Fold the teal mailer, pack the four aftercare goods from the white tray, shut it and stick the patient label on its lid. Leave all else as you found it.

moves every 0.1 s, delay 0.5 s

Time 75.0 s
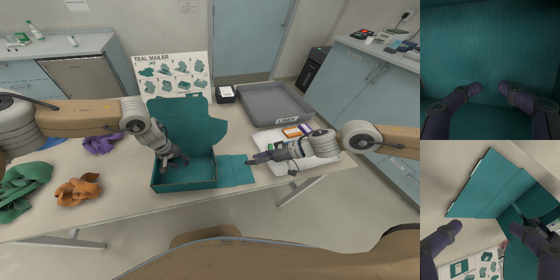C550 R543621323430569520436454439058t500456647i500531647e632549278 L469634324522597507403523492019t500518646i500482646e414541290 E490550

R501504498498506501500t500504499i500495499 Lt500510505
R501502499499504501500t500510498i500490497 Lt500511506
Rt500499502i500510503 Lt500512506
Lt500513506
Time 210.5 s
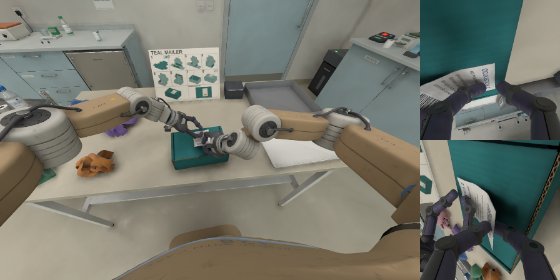C550 R495613338455570556513567427000t500493646i500509647e580564310 L490616360564572527483479596012t500516646i500487645e423549291 E490550

R500498496 Li500486505
R500498493
R501498492 Li500486506
R501497491 Li500486506
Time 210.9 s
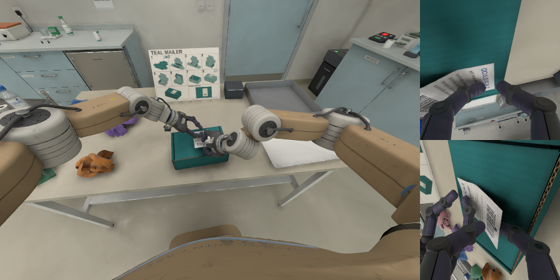C550 R495613338455570556512567427013t500485646i500515647e580564310 L490616360564572527483479596013t500516646i500486646e423549291 E490550

R501497490i500502500
R501497489 Li500486505
hold
Li500486505
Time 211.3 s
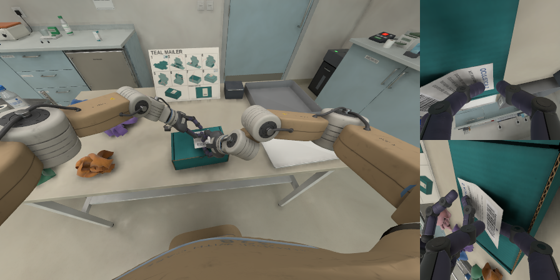C550 R495613337456570557512567427014t500485646i500516646e580564310 L490616360564572527483479596014t500516646i500485646e423549291 E490550

Li500486505
hold
Ri500501500
R501498497i500498500 Li500485505
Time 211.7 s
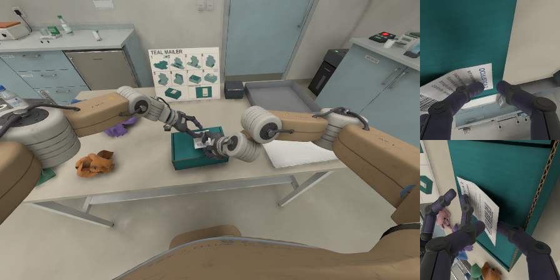C550 R495613335456569557512567427012t500485646i500514647e580564310 L490616360564572526483479596015t500516646i500484647e423548291 E490550

R501499496i500497500
R501499494
R501499494
Li500484505
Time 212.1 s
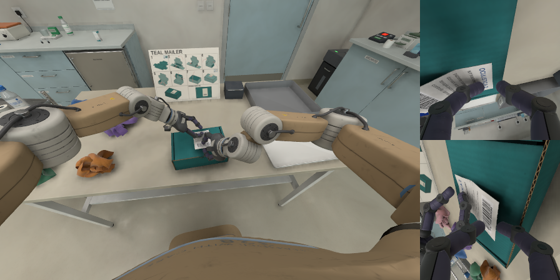C550 R495612335455570556513567427015t500485646i500517646e579564311 L490616360564572527483479596015t500516646i500485646e423549291 E490550

R500499498
hold
hold
hold
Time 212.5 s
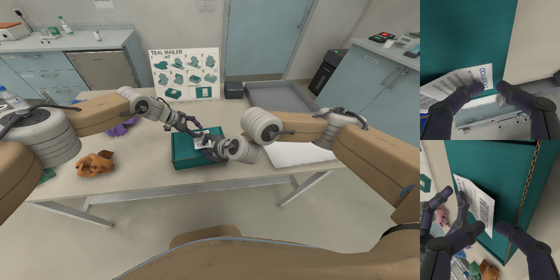C550 R496612333455570556512567427012t500485646i500514646e578564311 L490616360564572527483479596015t500516646i500485646e423549291 E490550

Li500483505
R500500499
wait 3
R502489499e497486505 Li500483505
R505480500502500500500t500498500i500502500e497472510 L499509498
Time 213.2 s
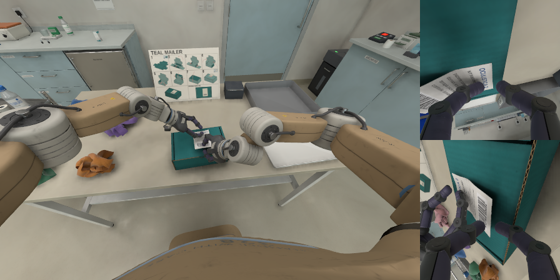C550 R496613332455570556513567427012t500485646i500514646e578564311 L490616360564572527483479596015t500516646i500485646e423549291 E490550

R514472507505500501500e510461509 L499503497
R525469515508500501500t500497500i500504500e527460504 L499497495
R536468521509500501500e546471495 L501497487i500483504
R542472522508500501500i500502500e560488484 L503498479
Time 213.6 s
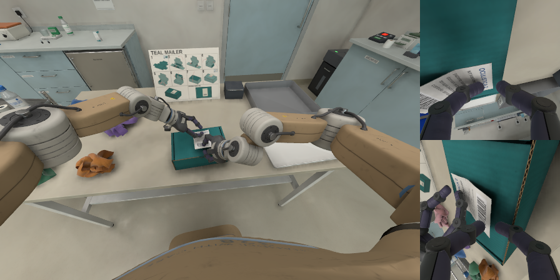C550 R496612332455570556513567427012t500485646i500514646e578562311 L490616360564572527483479596015t500516646i500484646e423549291 E490550

R546477522506500501500 L504499475i500490501
R549481524504500501500 L503501476i500493501
R549485524 L502506485i500496500
R547486524502500500500 L500511493i500499500
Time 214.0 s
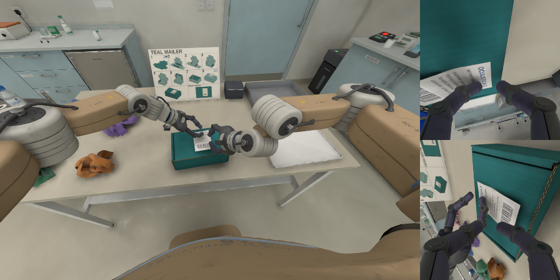C551 R503601336454564562512573433017t500483646i500517646e583550313 L490615359563572527483479596020t500516646i500479649e422548290 E490550

R537489519502500500500 L499511497i500499500
R526493514 L498509498i500499501
R513496508 L497503499i500499502
L497498497i500499502
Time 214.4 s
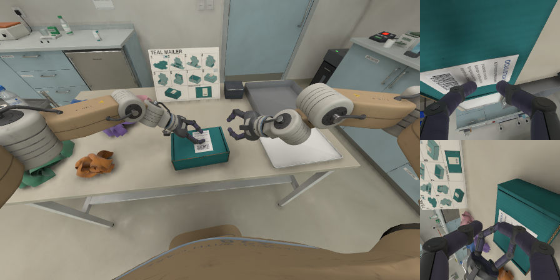C550 R526592348454559566511578438019t500482646i500518646e614546299 L491615351563572527483479596024t500516646i500476649e413549289 E490550

R499498499501500500500 L499497489i500499502
L501498480i500500501
L503498476i500501500
L503499478
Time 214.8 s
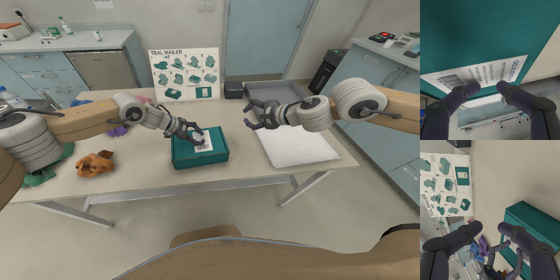C550 R537589355454558567511579439019t500482646i500518646e623545291 L491616350564572526483480596019t500516646i500480647e413549289 E490550

L502504487i500502499
L500509495i500503499
L499509498i500502499
L497505500
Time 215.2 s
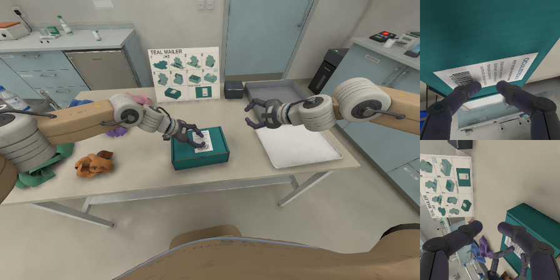C550 R537589354454558567511579440019t500482646i500518646e623545290 L492615344563573527483479596019t500516646i500481648e409550287 E490550

L493496500
L488485499
L481475496
L472471493t500501500i500499500
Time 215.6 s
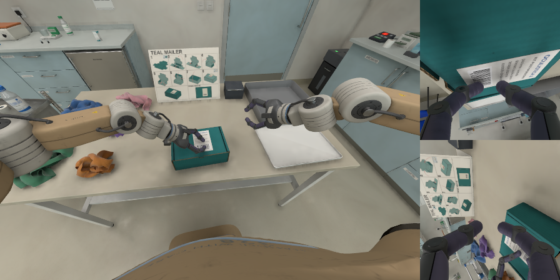C550 R538589355454558567511579440019t500482646i500518646e623546291 L493617341564572527483479596014t500516646i500485646e407551287 E490550

L459474491501500502500
L446476490t500501500i500499500e462479481
L438477490500500503500i500499500
L437478490500500503500t500501500i500499500
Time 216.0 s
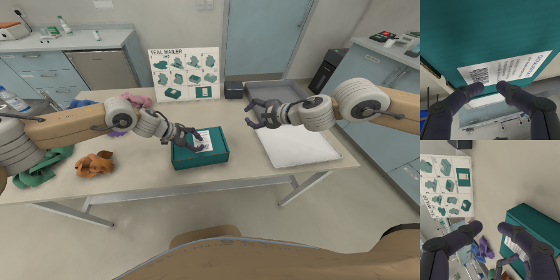C551 R537589354454558567511579440019t500482646i500518646e623545290 L488612340563573527483479596015t500516646i500484646e403548285 E490550

L439478490501500503500i500499500
L440478490
L450482492500500502500
R500499499 L463487494
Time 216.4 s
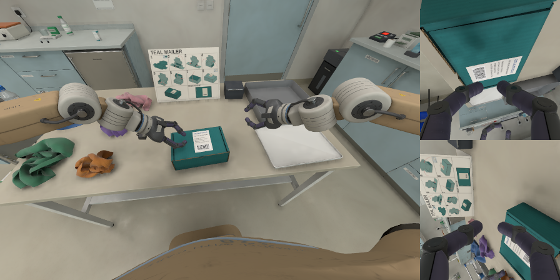C550 R537589354454558567511579440019t500482646i500518646e623545290 L471603337561574528483477596017t500517646i500483646e391542280 E490550

L481493497
hold
L500498499500500501500
hold
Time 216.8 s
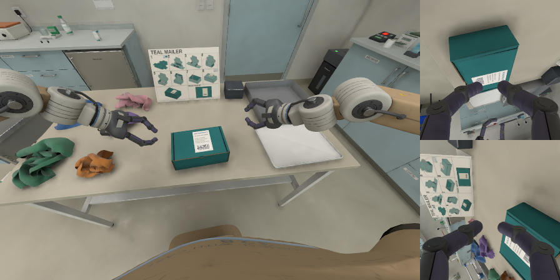C550 R538589354454558567511579440019t500482646i500518646e624545290 L444593333558576530483476595019t500518646i500483646e375534265 E490550

L500499498
hold
hold
hold
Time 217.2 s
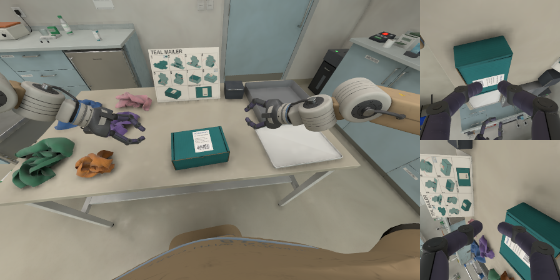C550 R538589354454558567511579440019t500482646i500518646e624545290 L439592333557576529483476596019t500518646i500482647e373533263 E490550

hold
hold
hold
hold
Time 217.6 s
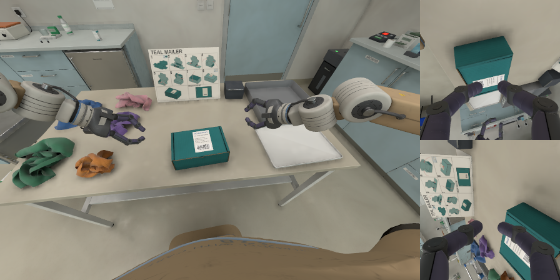C550 R538589354454558567511579440019t500482646i500518646e624545290 L439592333557577529484476596019t500518646i500482647e373533263 E490550

hold
hold
hold
hold
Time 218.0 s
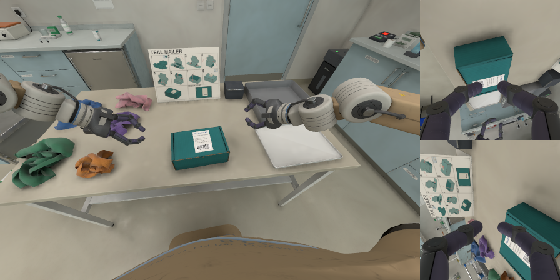C550 R538589354454558567511579440019t500482646i500518646e624545290 L439592333557577529483476596019t500518646i500482647e373533263 E490550

done
